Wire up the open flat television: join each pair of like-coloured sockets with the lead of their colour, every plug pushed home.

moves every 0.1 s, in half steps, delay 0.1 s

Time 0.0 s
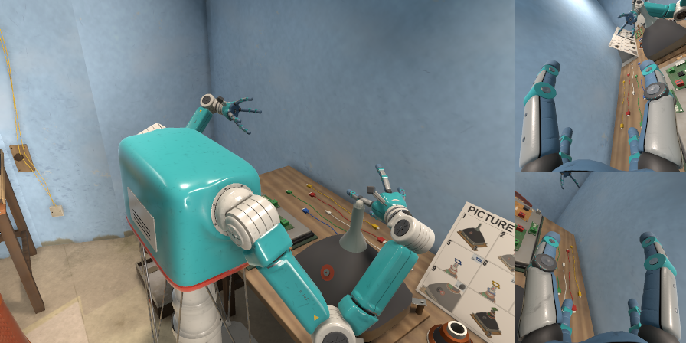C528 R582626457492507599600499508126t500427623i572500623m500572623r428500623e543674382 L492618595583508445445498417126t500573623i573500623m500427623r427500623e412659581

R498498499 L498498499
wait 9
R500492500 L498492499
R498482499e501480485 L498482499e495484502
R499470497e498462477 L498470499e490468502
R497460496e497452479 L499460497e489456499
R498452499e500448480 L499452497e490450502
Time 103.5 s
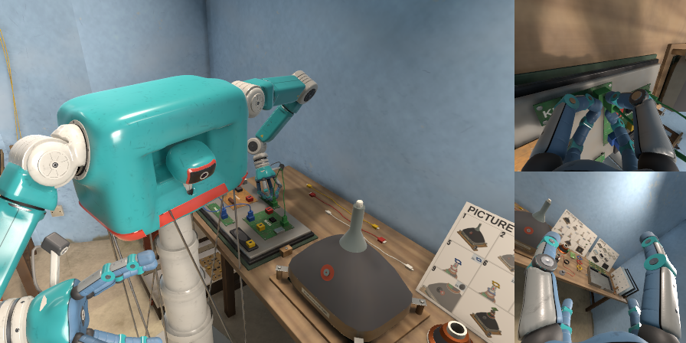C528 R468586326596507528528499404126t500427623i572500623m500572623r428500623e375627348 L514684544528583452592463489015t500519621i507500616m500491617r481500622e540580567

Lr498500500
Lt500502500i501500500m500499500
Lr499500499
L498484504
L493464510
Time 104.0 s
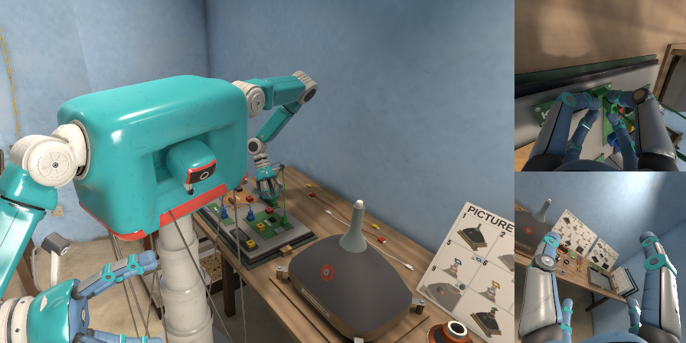C528 R468586326596507528528499404126t500427623i572500623m500572623r428500623e375627348 L514683544528583452592463489019t500521621i509500616m500489617r479500622e541579567

L487438518t500499500i499500500m500501500
L485416524i507500504m500495503r498500501
L482408534t500502501i511500505m500491504r497500501
L475410544t500503502i513500506m500489505
L476426542t500504502i510500504m500490504r498500501
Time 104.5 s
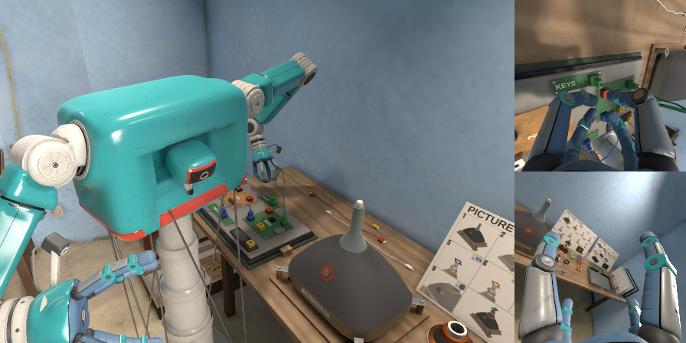C528 R468586326596507528528499404126t500427623i572500623m500572623r428500623e375627348 L509662552528584453592463489027t500522622i517500620m500482620r476500622e539561567

L481448535i507500503
L489470524m500496502
L495486511
Li502500500
Lm500499500
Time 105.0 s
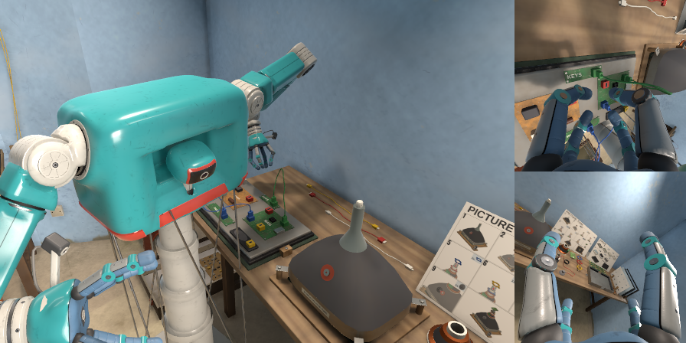C528 R468586326596507528528499404126t500427623i572500623m500572623r428500623e375627348 L507655557528583452592463489036t500525623i525500623m500475623r475500623e538557567

Li501500500
L510504502507498499500i499500500
L524510505518496495500i499500500
L545520508530494492500
L566532511543492489500m500501500
L576536507544490490500
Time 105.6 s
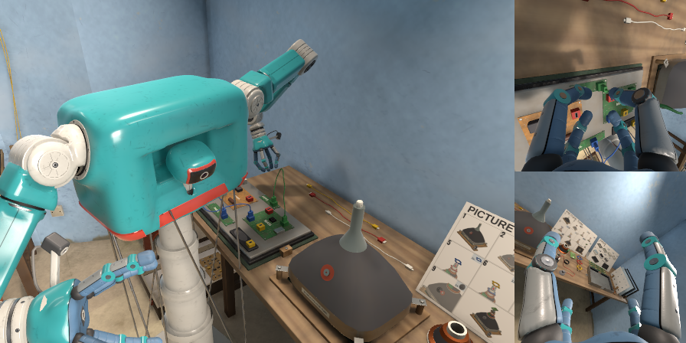C528 R468586326596507528528499404126t500427623i572500623m500572623r428500623e375627348 L516660559534590473591461484037t500525623i524500623m500475623r475500623e539553565

L575534500540490494500
L569532495535492496500
L565530488531494499500
L562528485528494502500
L559526481525492503500
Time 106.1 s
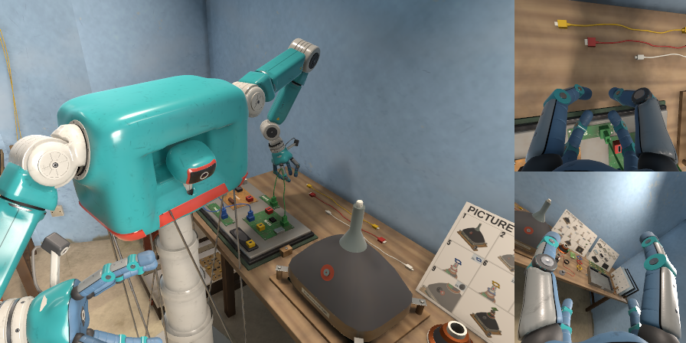C528 R468586326596507528528499404126t500427623i572500623m500572623r428500623e375627348 L536669558537593505591464478036t500525623i524500623m500476623r475500623e541552563

L558524481524492505500
L559522479523494507500
L556520475523494508500
L554520474524494511500
L556522471525492514500
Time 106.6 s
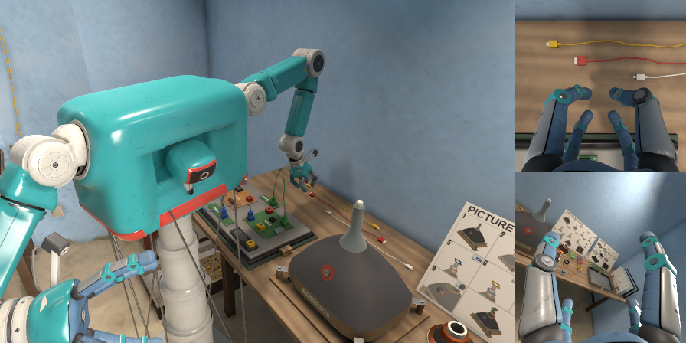C528 R468586326596507528528499404126t500427623i572500623m500572623r428500623e375627348 L552676551530592527594475477036t500525623i524500623m500476623r475500623e546559561

L555522466525492518500
L555522462528492524500e546550458
L557520458531492528500e552556445
L560520453531490532500
L557518454531488539500
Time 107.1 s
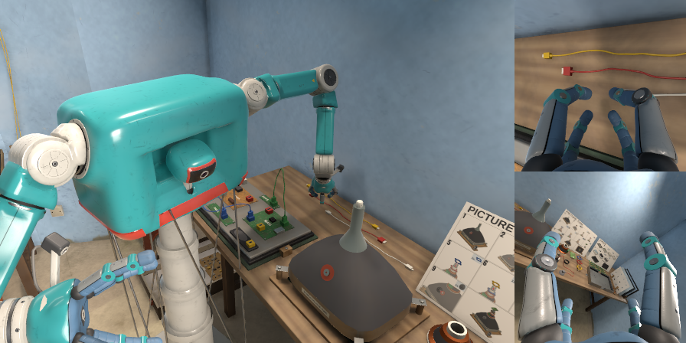C528 R468586326596507528528499404126t500427623i572500623m500572623r428500623e375627348 L568683541506585552598504482036t500525623i524500623m500476623r475500623e558574548

L552514456528486544500
L547512460525484545500
L537514473521484545500
L524518487519484544500
L511520496515486538500
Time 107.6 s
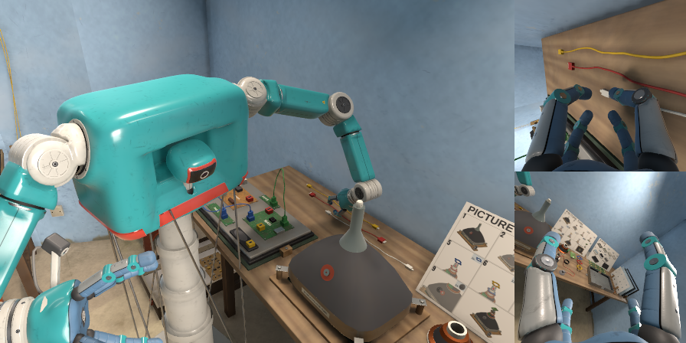C528 R468586325596507528528499404126t500427623i572500623m500572623r428500623e375627348 L578687532465565567589547502036t500525623i524500623m500476623r475500623e565594526

L501516503509490528500
L498508508505494518500
L499502506
hold
hold
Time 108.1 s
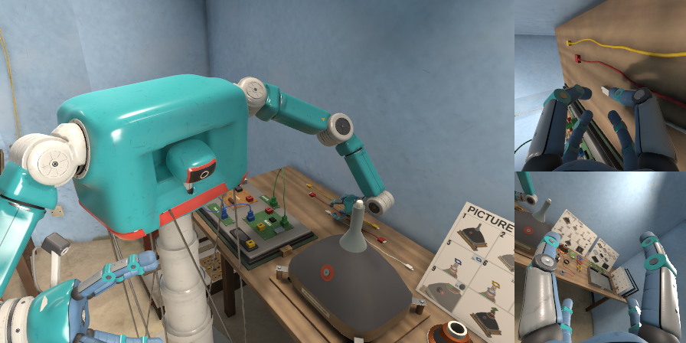C528 R468586325596507528528499404126t500427623i572500623m500572623r428500623e375627348 L578689533452556568580559509036t500525623i524500623m500476623r475500623e564603518

hold
L499498502
L493502506
L482508514
L476512522
L473516529500498500500
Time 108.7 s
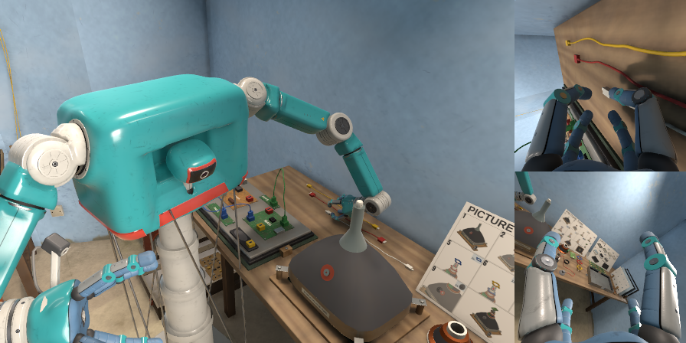C528 R468586325596507528528499404126t500427623i572500623m500572623r428500623e375627348 L575691535452556568580559509036t500525623i524500623m500476623r475500623e563603521

L476520528
L484520521
L492514512
hold
hold
